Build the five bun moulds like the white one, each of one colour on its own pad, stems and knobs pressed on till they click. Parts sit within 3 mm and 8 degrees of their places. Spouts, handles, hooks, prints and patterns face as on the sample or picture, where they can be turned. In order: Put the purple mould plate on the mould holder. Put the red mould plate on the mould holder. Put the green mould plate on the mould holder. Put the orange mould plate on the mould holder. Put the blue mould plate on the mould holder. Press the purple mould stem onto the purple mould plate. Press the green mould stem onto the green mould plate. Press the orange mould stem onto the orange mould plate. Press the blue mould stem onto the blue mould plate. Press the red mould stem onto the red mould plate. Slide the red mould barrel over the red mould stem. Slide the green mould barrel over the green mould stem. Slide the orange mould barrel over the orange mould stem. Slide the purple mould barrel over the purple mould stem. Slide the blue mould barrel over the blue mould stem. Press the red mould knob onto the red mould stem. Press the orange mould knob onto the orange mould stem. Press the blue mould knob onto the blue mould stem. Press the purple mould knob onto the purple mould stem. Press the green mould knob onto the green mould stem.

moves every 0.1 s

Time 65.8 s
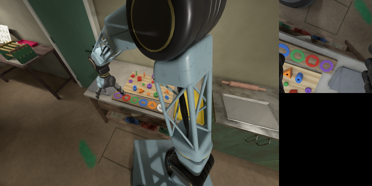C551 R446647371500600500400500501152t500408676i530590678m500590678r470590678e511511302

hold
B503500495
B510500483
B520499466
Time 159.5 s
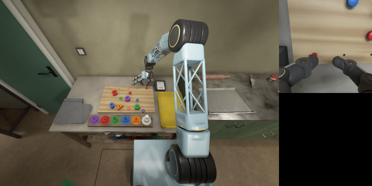C551 R515695441490599499401490502026t500474676i530624657m500524678r470625657e546547361

R515516528e506523517
R507516514
R502511504
hold
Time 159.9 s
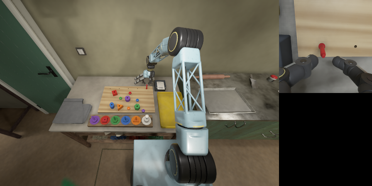C551 R520701449490600500400490502026t500474676i530624657m500524678r470625657e548555367

hold
hold
hold
R500509499t500501500m500499500
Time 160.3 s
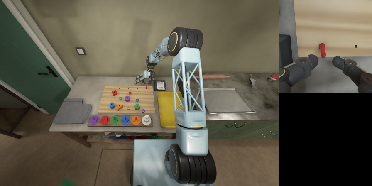C551 R520702449490600500400490502026t500474676i530624657m500524678r470625657e548554367

R500518498m500498499
R500526499t500506499i500496503m500490497r500496503
R500527500t500502500i500501500m500499500r500501500
R500523499t500504499i500499501m500494499r500499501
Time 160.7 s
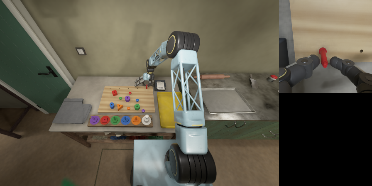C551 R520711449490600500400490502018t500477675i530622659m500518676r470622659e548560370

R500515500t500499501i500502498m500503502r500502498
R500507499m500503501
hold
R500500500
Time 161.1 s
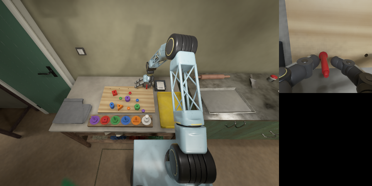C551 R520715448490600500400490502021t500476676i530624657m500521678r470624657e548563372

hold
Rt500502500m500499500
Rt500505500m500495500
R500499500500499500500t500505500
R500499500500500500500t500505500m500495500
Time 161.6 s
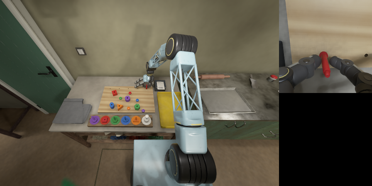C551 R520715449490600500400490501014t500480676i530624657m500517678r470624657e548563372

Rt500505500m500495500
Rt500505500m500495500
Rt500501499m500499499
Rt500508496i500498502m500487494r500498502
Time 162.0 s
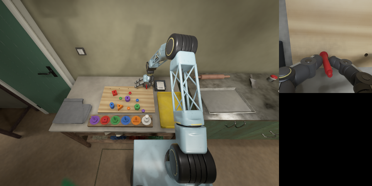C551 R520715449490600500400490502009t500483676i530624657m500515678r470624657e548563372

Rt500516493i500495504m500475488r500495504
R500499500t500521490i500492506m500469484r500493506
R500491500i500492506r500492506
R498481498t500521490i500492506r500492506
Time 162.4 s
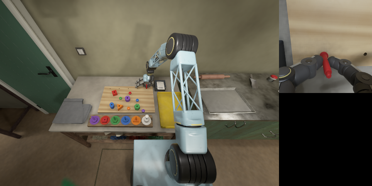C551 R520714448491600500400491502006t500484675i530617662m500513677r470618662e548562371

R491470491i500492505r500492505
R482465481i500492505r500492505
R472469472499500501500i500492505r500492505
R465478465r500493504
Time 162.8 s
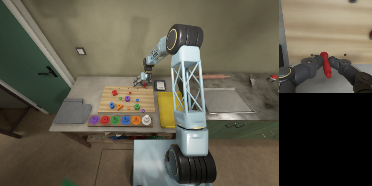C551 R511700440490599500401490502005t500484675i530606669m500513677r470607669e545550364

R462487462i500494504r500493504
R460491461499500501500i500494503r500494504
R460495461i500494503r500495503
R461498461i500494503r500494503e476486484
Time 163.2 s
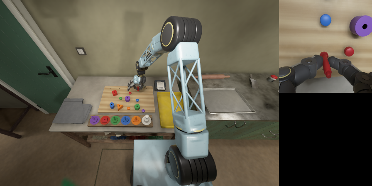C551 R493697424489599500401489502005t500484675i530599673m500513677r470600674e536542356

R460499460500500501500r500494503e474488484
R459500460499500501500i500496502
R461500460499500501500
R461500461
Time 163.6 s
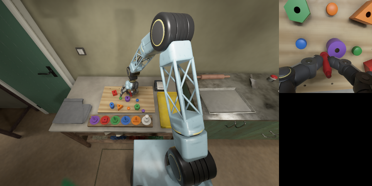C551 R476697407488599499401488503005t500484675i530595675m500513677r470595676e526537350

R460499460500500501500
R460499460499500501500
R460500460499500501500
R460500461
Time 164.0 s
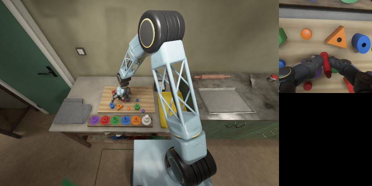C551 R459697390487599499401487503005t500484675i530595675m500513677r470595676e515534343

R460500460500500501500
R460499460500500502500
R461499460
R461499461
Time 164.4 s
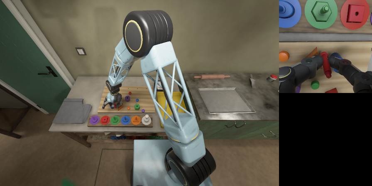C551 R442697374485599499401485503005t500484675i530595675m500513677r470595676e504532336

R460500460499500501500
R460501460
R462503463
R466505466500499501500e472504481
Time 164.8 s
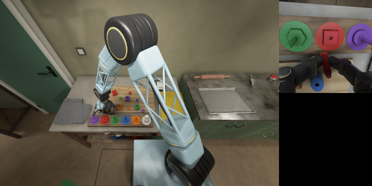C551 R425698358484599499401484503005t500484675i530595675m500513677r470595676e492532328

R476509476
R488511487500500501500
R496508496
hold
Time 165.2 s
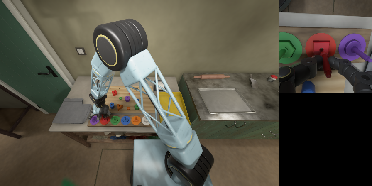C551 R420701353483599498401483503005t500484675i530595676m500513677r470595676e485535324

hold
hold
R501507499501500498500
R501513497503500496500
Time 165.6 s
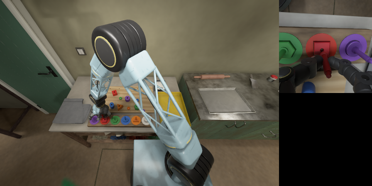C551 R420702353484599499401484503005t500484675i530595676m500513677r470595676e484535324

R500516496
R500514498
R502511501
R501508501
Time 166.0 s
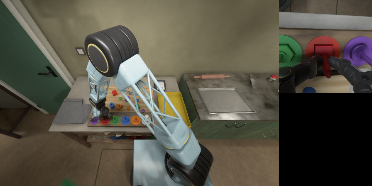C551 R420708352487599501401487503005t500484675i530595676m500513677r470594676e479539323

R500505499
hold
hold
hold
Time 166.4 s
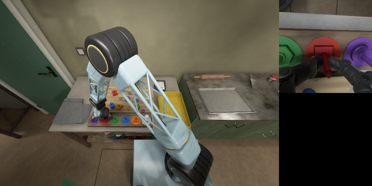C551 R421709352487599501401487503005t500484675i530595676m500513677r470594676e478540324

R500504500
R500507500
R501509499
R501511499
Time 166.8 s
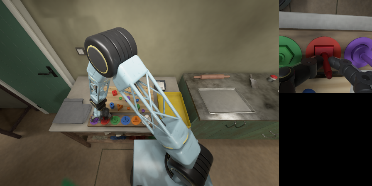C551 R420710352486599501401486503005t500485674i530595676m500514677r470594676e478540324

R500511499
hold
hold
R500504499t500510496m500484494
R499499499t500501500m500499500
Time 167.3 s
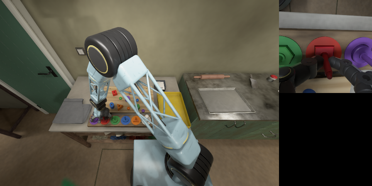C551 R421710352487599501401487503006t500485674i530595676m500515677r470594676e478540324

R499499499t500499500m500499500
Rm500500499
Rt500500499m500500499
Rt500499500i500502499m500501500r500502499
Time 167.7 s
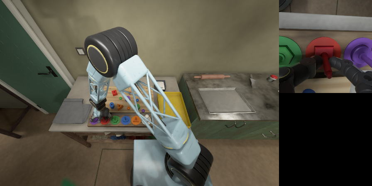C551 R420710352487599501401487503010t500483675i530595676m500516676r470594676e478540324

Rt500495500i500504498m500504501r500504498
Rt500491500i500516492m500508501r500515492
Rt500492501i500520489m500507501r500520488
Rt500495501i500516490m500504501r500519488
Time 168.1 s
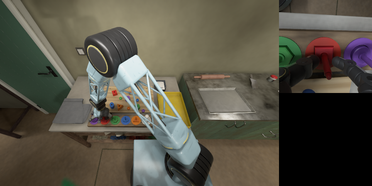C551 R420710352487599501401487503024t500475675i530612667m500523678r470611667e478540324

R500498500t500497501i500513490m500502501r500515489
R500490500t500494500i500509492m500505500r500509493
R501483505t500491500i500507494m500508500r500506495
R504483521500497499500t500489500m500510500
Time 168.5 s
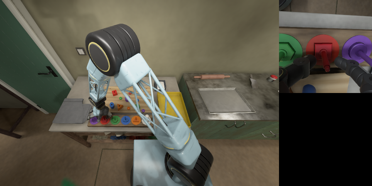C551 R421705354487599501401487502037t500469676i530623658m500529678r470623658e480538323

R505488538500494498500t500489500m500511500
R507493550500493497500t500489500m500511500
R507496553500493497500t500492500
R507498554500492497500
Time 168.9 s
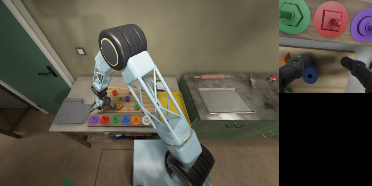C551 R424702374491600500401491492060t500458676i530624657m500541678r470624657e486540332

R507499554501492498500
R507500554501492498500
R507500554501492498500e505519523
R507500554501492497500
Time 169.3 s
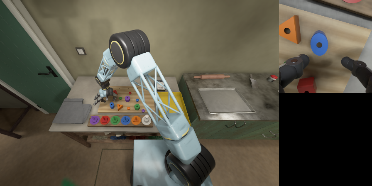C551 R427702397494600500402494479062t500456676i530624657m500542678r470624657e489548343

R507500554501492497500
R508500554501493498500
R508502553500493498500
R506504550501493498500
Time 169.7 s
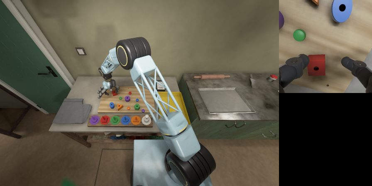C551 R430702419498600499405498469062t500456676i530624657m500542678r470624657e492558353

R505506544501493498500
R504509529501495499500
R502511515
R500507505
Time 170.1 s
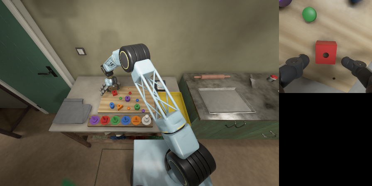C551 R432706430500600499407500463062t500456676i530624657m500542678r470624657e493568360

R500502501501500500500
hold
hold
R500506499t500501500m500498500
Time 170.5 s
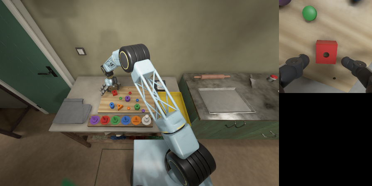C551 R432707430500600500407500463062t500456676i530624657m500542678r470624657e492568360

R500512499m500499500
R500516499500499500500
R499516499
R500514499
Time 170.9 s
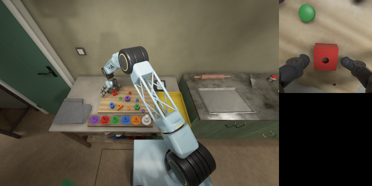C551 R431713430500600500407500462060t500457676i530624657m500541678r470624657e491572361

R500510500
R500504500
hold
hold
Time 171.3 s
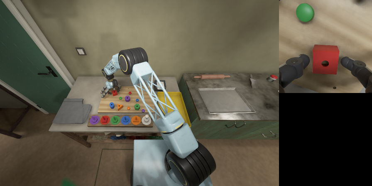C551 R431715430500600500407500462060t500457676i530624657m500541678r470624657e491574362

hold
Rt500502500m500498500
R501500500500499500500t500505500m500495500
Rt500508500m500491500
R500500500500501500500t500511500m500489500
Rt500502500m500497500
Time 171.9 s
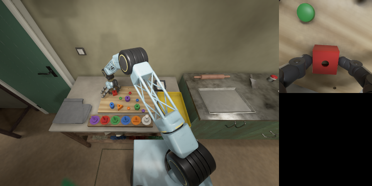C551 R432715430500600500407500462047t500463676i530624657m500533678r470624657e491573362

Rt500504499i500497503m500493498r500498502
Rt500508498i500494505m500485496r500493506
Rt500512497i500493506m500482495
R501498500i500492506r500492506
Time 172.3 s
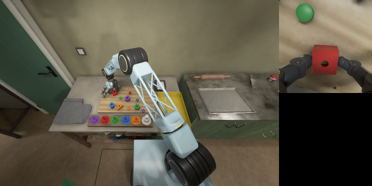C551 R431715430500600500407500463044t500464676i530620660m500532678r470620661e491574362

R501490500t500513497i500492506m500482495r500492506
R500480498500501500500i500492506r500492506
R499466493500502500500i500492505r500492505
R498457486500503500500i500492505r500492505
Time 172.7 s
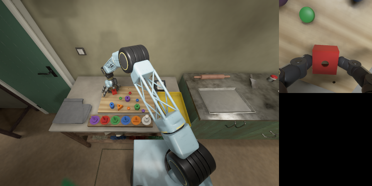C551 R431708429500600500407500464044t500465676i530610668m500532678r470609669e492568359

R497454477500504500500i500492505r500492505
R496459466500505500500i500492505r500492505
R494467457499506499500i500492504r500493503e497462468
R493476450499507499500
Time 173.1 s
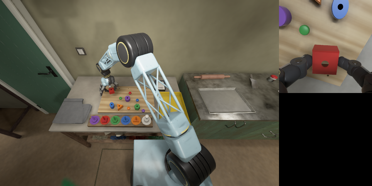C551 R429690416500600501404500471044t500465676i530600674m500532678r470599675e493551348

R493485447499507499500
R494491446499508500500i500497501r500497501
R493495445500508500500
R492498444500507500500
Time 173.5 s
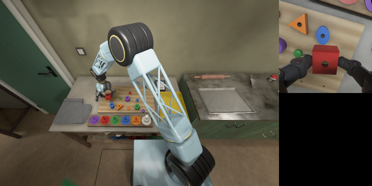C551 R426686393500600501402500482044t500465676i530595676m500532678r470596675e490540335

R492500443499507499500
R493501444499508499500
R493502445499508500500
R493504445499507500500
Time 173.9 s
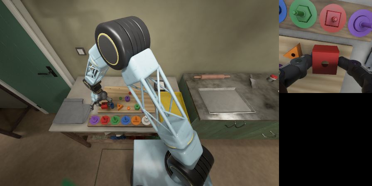C551 R423686369500600500400500493044t500465676i530595676m500532678r470595676e487533323

R494511451499506500500
R495518459500506500500e484501481
R497521476e484506490
R499519491
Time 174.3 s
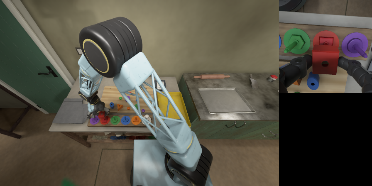C551 R420693353500600500400500501044t500465676i530595676m500532678r470595676e481532315

R500511500499500500500
R501504501
hold
hold
